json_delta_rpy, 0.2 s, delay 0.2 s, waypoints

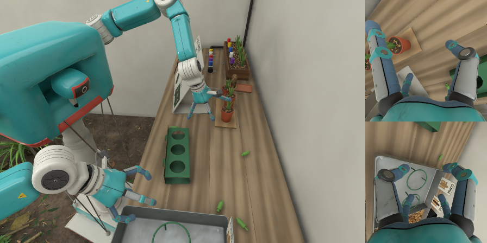R 516 -208 181, 46 40 -79, 88 -18 43, 85, tips 0 -49 123, 50 0 123, 0 49 123, -50 0 123. L 550 263 134, 35 21 -91, 52 -85 0, 95, tips 0 55 124, 93 0 111, 0 -53 124, -94 0 111. Camera 728 -400 656, -32 69 -65, 91 41 -1

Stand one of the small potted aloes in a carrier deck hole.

{"right": {"position": {"x": -0.7, "y": 0.1, "z": 0.8}, "grip": 0.67, "thumb": {"thumb_x": 0.0, "thumb_y": 0.7, "thumb_z": -0.5}, "index": {"index_x": 0.1, "index_y": 0.0, "index_z": 0.4}, "ring": {"ring_x": 0.2, "ring_y": 0.0, "ring_z": 0.0}}, "left": {"position": {"x": 14.3, "y": 77.3, "z": -5.0}, "rotation": {"roll": 4.4, "pitch": -8.3, "yaw": 5.3}, "grip": 0.81, "thumb": {"thumb_x": 0.0, "thumb_y": 2.7, "thumb_z": -0.4}, "index": {"index_x": 2.8, "index_y": 0.0, "index_z": -2.9}, "middle": {"middle_x": 0.0, "middle_y": -4.4, "middle_z": -1.3}, "ring": {"ring_x": -2.5, "ring_y": 0.0, "ring_z": -2.6}}}
